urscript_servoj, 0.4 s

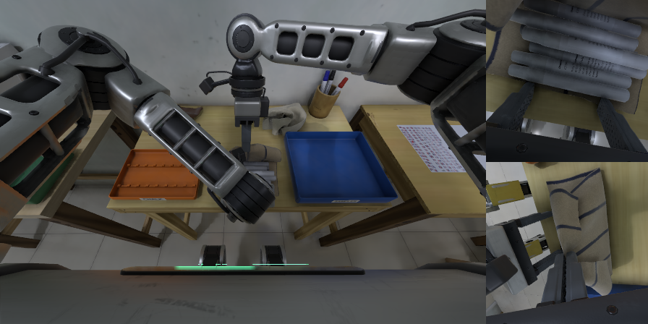R joints 90 15 -90 90 109 -94 -15, 366 -8 133, -35 0 -94, 94 0 -35, 2. L joints 89 2 -118 125 -126 83 132, 287 -10 18, 40 0 -91, 0 -100 0, 80. Torso joints 330. Base. Head 0 56. Camera 111 0 441, 56 0 -83, 0 -100 0
servoj([1.5633, 0.2664, -1.5790, 1.5701, 1.9066, -1.6488, -0.2531]) # right
rq_move(251) # right
servoj([1.5595, 0.0287, -2.0527, 2.1847, -2.2031, 1.4565, 2.2978]) # left
rq_move(70) # left
set_torso([0.330])
set_base([0.000, 0.000, 0.0000])
set_head([-0.0013, 0.9798])

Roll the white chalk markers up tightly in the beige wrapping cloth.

servoj([1.5617, 0.2624, -1.5800, 1.5561, 1.9037, -1.6512, -0.2632]) # right
rq_move(255) # right
servoj([1.5627, 0.0404, -2.0484, 2.1742, -2.1935, 1.4417, 2.2758]) # left
set_base([0.000, 0.000, 0.0001])
set_head([-0.0033, 0.9777])
